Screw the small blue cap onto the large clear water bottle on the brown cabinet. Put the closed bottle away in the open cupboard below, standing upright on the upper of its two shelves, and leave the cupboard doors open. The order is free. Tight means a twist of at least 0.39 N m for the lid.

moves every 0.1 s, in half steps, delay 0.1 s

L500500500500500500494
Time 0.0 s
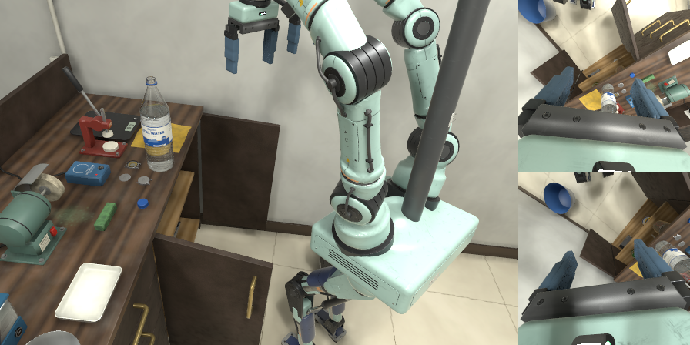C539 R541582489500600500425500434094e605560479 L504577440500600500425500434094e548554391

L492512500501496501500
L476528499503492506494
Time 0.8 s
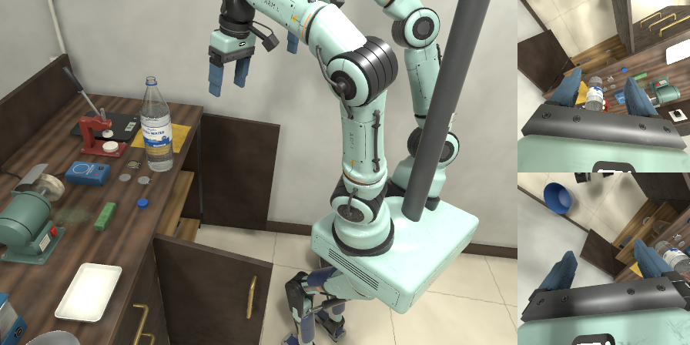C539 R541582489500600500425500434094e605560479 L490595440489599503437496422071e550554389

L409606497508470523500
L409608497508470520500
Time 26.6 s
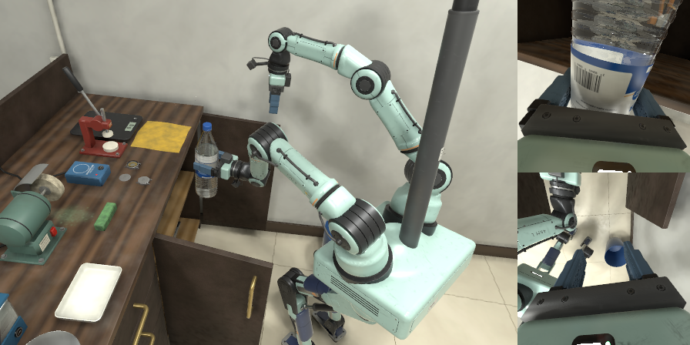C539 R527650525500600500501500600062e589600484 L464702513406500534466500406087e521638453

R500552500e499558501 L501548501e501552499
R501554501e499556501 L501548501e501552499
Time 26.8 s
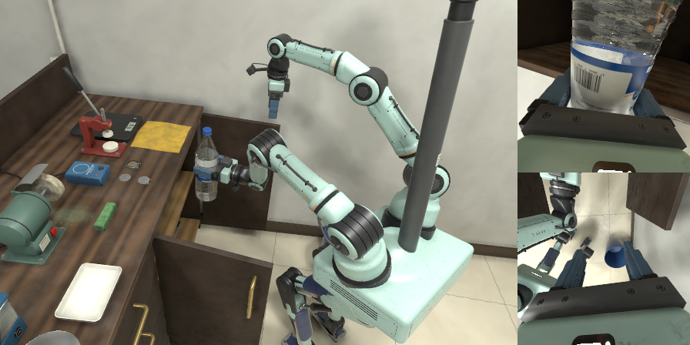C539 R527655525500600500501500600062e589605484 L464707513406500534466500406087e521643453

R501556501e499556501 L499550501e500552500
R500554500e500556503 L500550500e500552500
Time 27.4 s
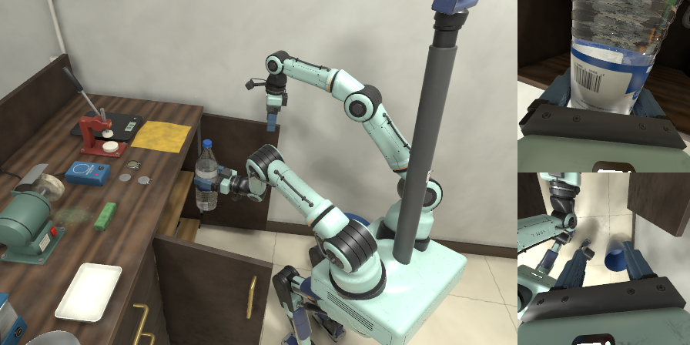C539 R526668525500600500501500600062e589618485 L464720513406500534466500406087e521656453

R500556500e501556504 L500550500e496552501
R500552500e501554504 L501548501e496550501
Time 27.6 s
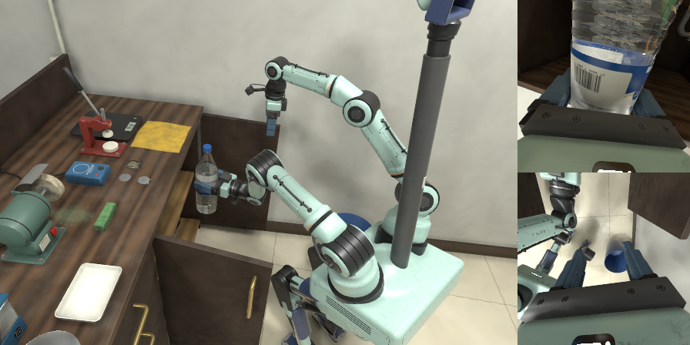C539 R526673525500600500501500600062e589623485 L463725513406500534466500406087e521661453

R501548499e503552503 L501546501e496546501
R501544499e501552504 L500540500e494542500
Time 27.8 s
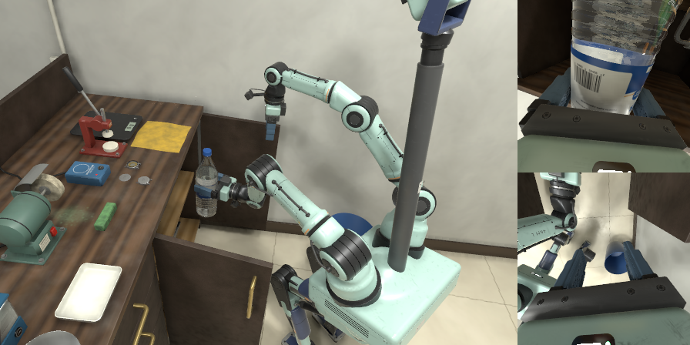C539 R526677525500600500501500600062e590627485 L463729513406500534466500406087e520665454

R501536499e503546503 L500530500e494532500
R501522499e503532503 L501518499
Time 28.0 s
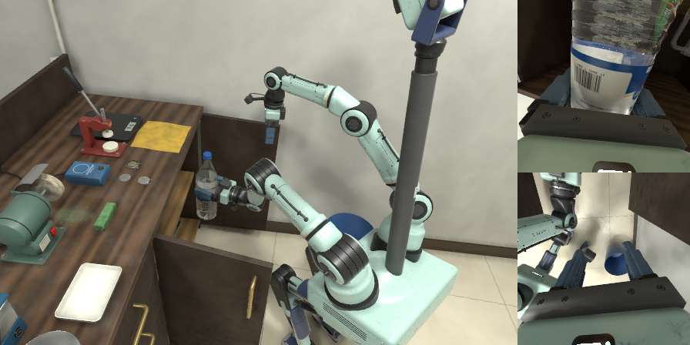C539 R526681525500600500501500600062e590632486 L463733513406500534466500406087e520669454

R501510499 L501504499
hold
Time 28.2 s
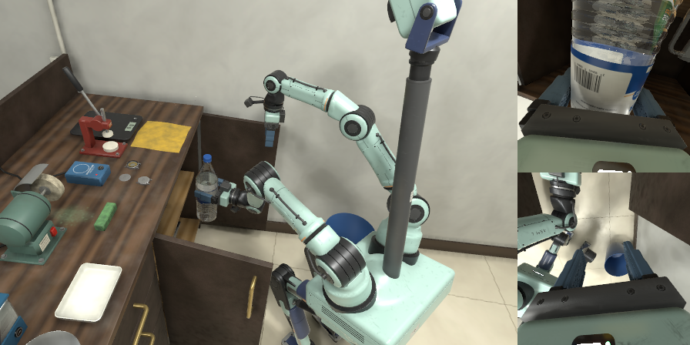C539 R526684525500600500501500600062e590635486 L463736513406500535465500406087e519671454

R501502499
L500498500
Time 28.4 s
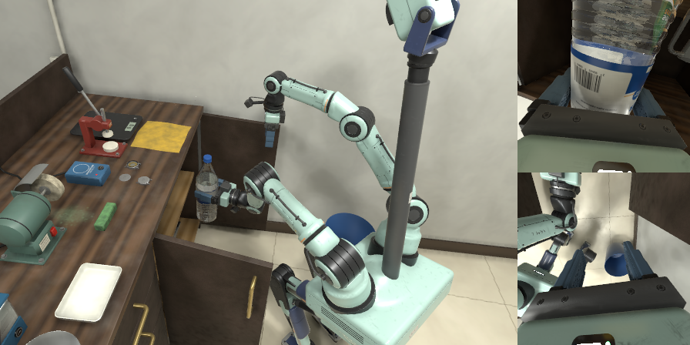C539 R526684525500600500501500600062e590636486 L464736513406500534466500406087e519672454

hold
hold
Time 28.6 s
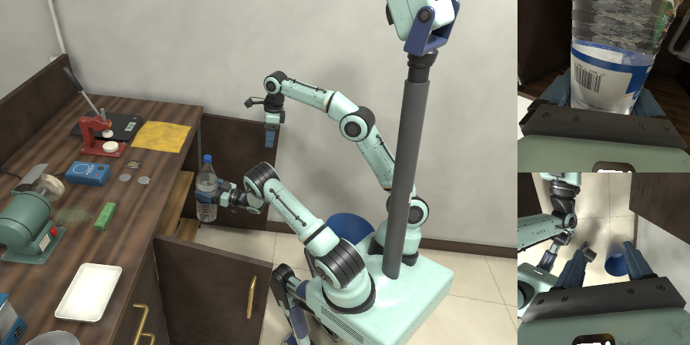C539 R527684525500600500501500600062e590636486 L464736513406500534466500406087e519672454

L477498497500498500500
L451498493
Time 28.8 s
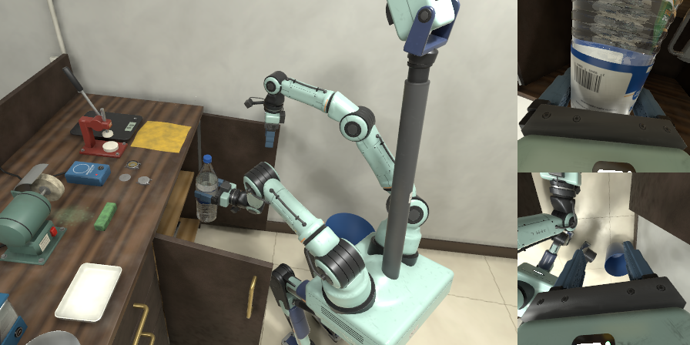C539 R527684525500600500501500600062e590636486 L463736513406500534466500406087e519672454

L415498489501496501500
L393496486501494501500
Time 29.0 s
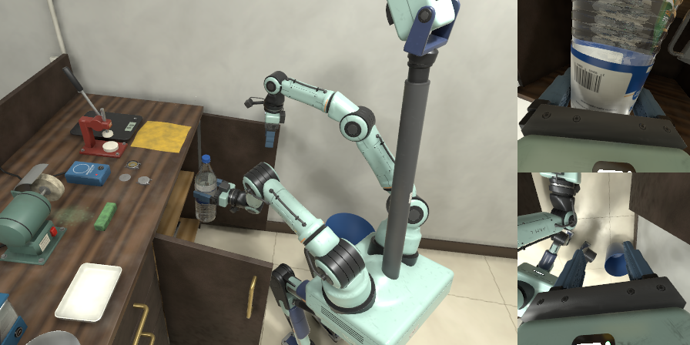C539 R527684525500600500501500600062e590636486 L461736513406500534466500406087e519672453

L380496484500494500500
L373494483500494500500
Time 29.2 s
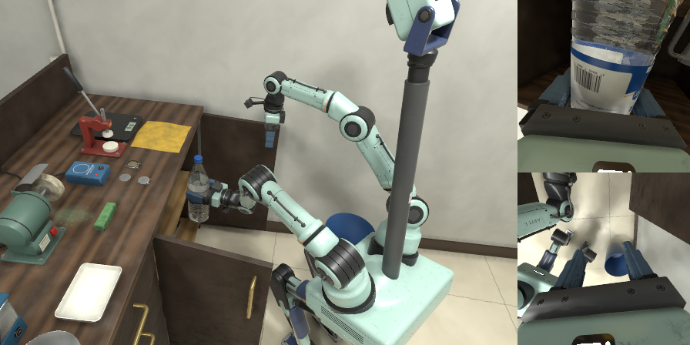C539 R527684525500600500501500600062e590636486 L453736512405500533467500405087e517674452

L368494482500494500500
L370494483500494500500
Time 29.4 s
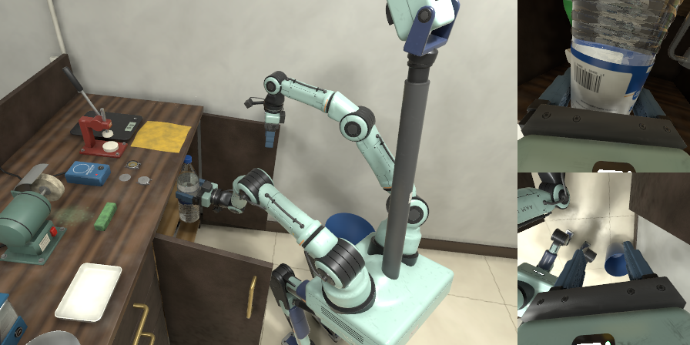C539 R527684525500600500501500600062e590636486 L443736511405500531469500405087e514677450

L377494484500494500500
L388494484500494500500
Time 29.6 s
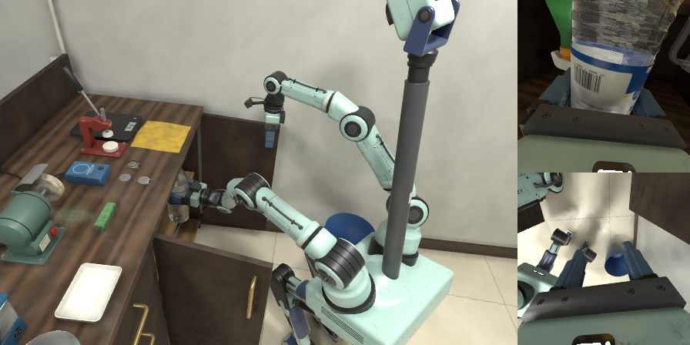C539 R527684525500600500501500600062e590636486 L432737510404500529471501404087e512680449

L408494487
L428496490500496500500
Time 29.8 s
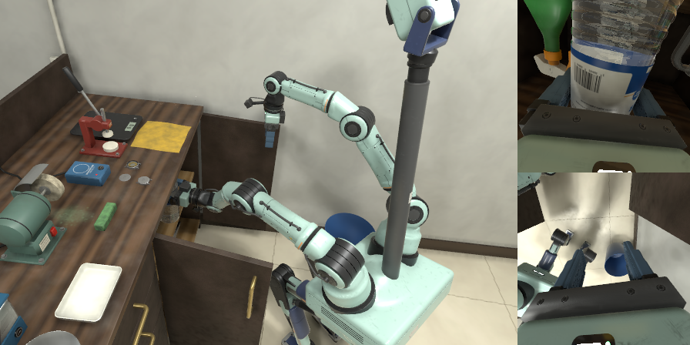C539 R527684525500600500501500600062e590636486 L422736508404500527473500404087e511685448

L446496491
L460496494
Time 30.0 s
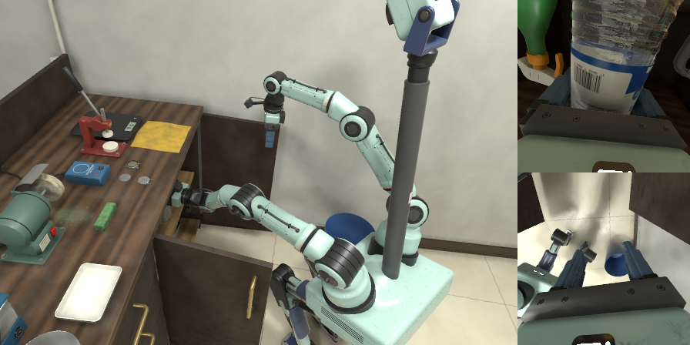C539 R526684525500600500501500600062e590636486 L415737507404500526474500404087e510690447

L473500496
L487506499
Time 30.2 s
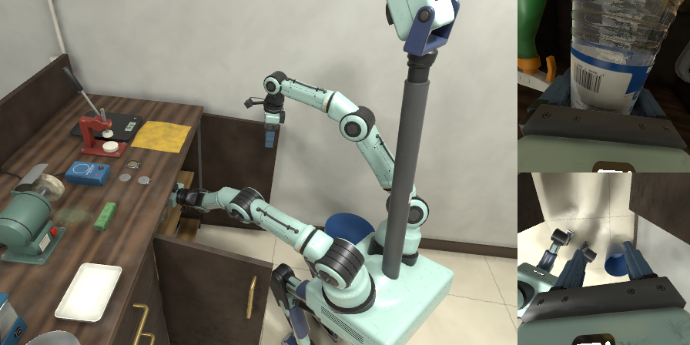C539 R526684525500600500501500600062e590636486 L412737507403500526475500403087e510693447

L497510500
L500512500
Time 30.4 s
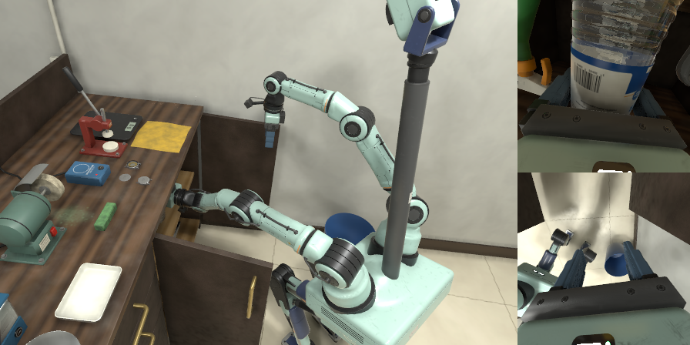C539 R526684525500600500501500600062e590636486 L410738507403500526474500403087e510695447

hold
hold
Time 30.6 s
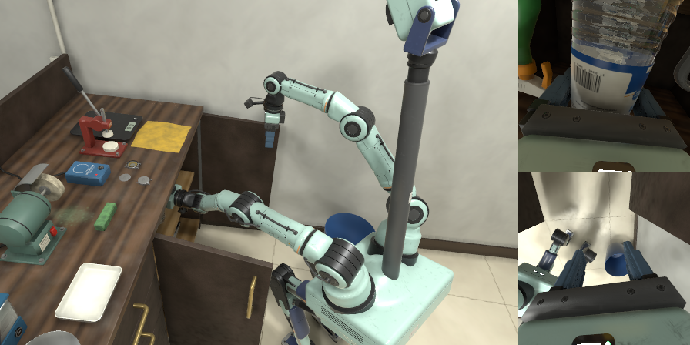C539 R526684525500600500501500600062e590636486 L410739507403500526474500403087e510697447

hold
hold
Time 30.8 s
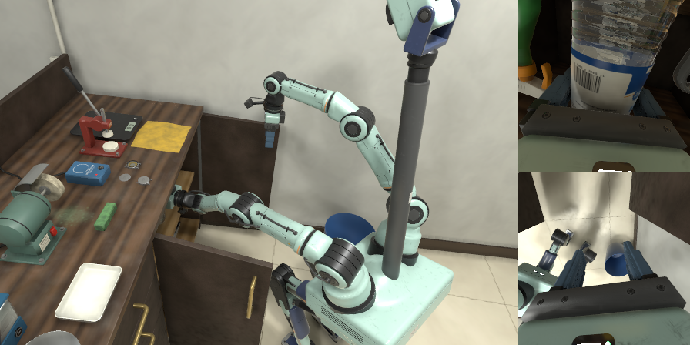C539 R527684525500600500501500600062e590636486 L410739507403500526474501403087e510697447

L501502499499498501510
hold
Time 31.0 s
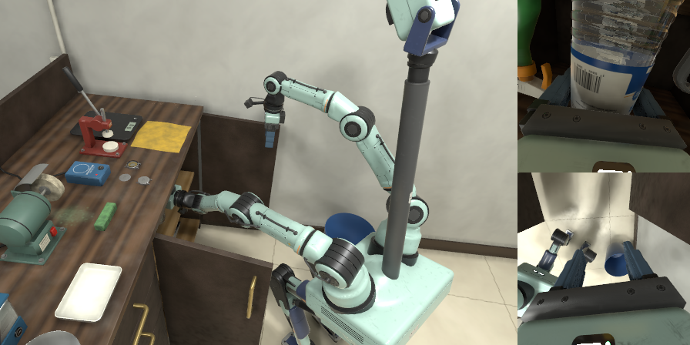C539 R527684525500600500501500600062e590636486 L410739507403500526474501403087e510697447

hold
hold
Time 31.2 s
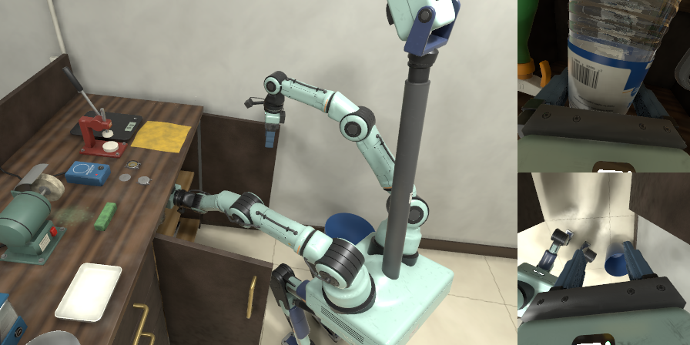C539 R527684525500600500501500600062e590636486 L410738507403499525475500403094e510698447

L514506497
L535504493
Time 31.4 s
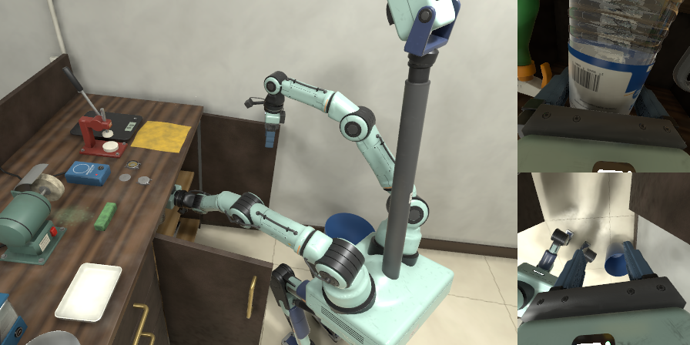C539 R527684525500600500501500600062e590636486 L410739507403500525475500403094e510698447

L562502486
L583500479
